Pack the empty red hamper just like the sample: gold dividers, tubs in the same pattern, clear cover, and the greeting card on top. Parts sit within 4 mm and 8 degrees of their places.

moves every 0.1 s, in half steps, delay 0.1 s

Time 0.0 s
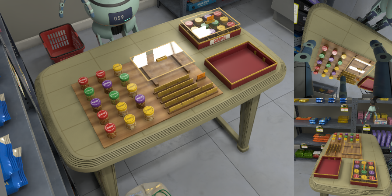C547 R414679560500600500591500541142t500418647i571541647m429541647e442577633

hold
R500494500
R500482500e500482500
R501472498e498466499
R501476498e497466497
Re497484497
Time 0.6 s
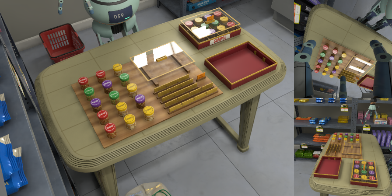C547 R415674559500600499591500541142t500418647i571541647m429541647e442574633

hold
hold
hold
hold
R515508488500502500500t500504500i496498500m504498500
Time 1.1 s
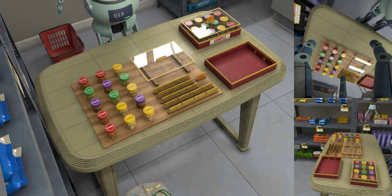C547 R414674560500600500591500541142t500418647i571541647m429541647e441572633

R531518476500506500500t500512500i490494500m510494500
R550530460500510500500i490494500m510494500
R563538449500512500500t500510499i491495499m509495499
R570540443500512500500t500507500i491495500m509495500
R574542442500514498500t500506500i490495500m510495500
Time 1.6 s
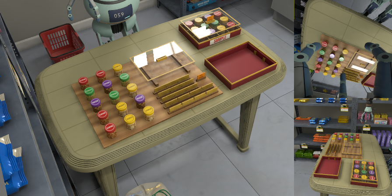C547 R429682548499600500594500533117t500433647i557533647m443533647e443576622

R572542444498514499500t500505500i490494500m510494500
R570542443498512500500t500506500i490494500m510494500
R572542442500512498500t500507500i490494500m510494500
R574544442500514498500t500508500i490494500m510494500
R574544442498514499500t500508500i490494500m510494500
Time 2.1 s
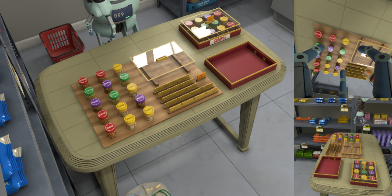C547 R446692534500600501598500522091t500441647i544525647m456525647e447583609

R574542442498514499500t500509500i490494500m510494500
R572540442498514499500t500509500i489494500m511494500
R571542440500514500500t500510500i489494500m511494500
R571544440500514500500t500512500i489494500m511494500
R574544442498514499500t500512500i489494500m511494500
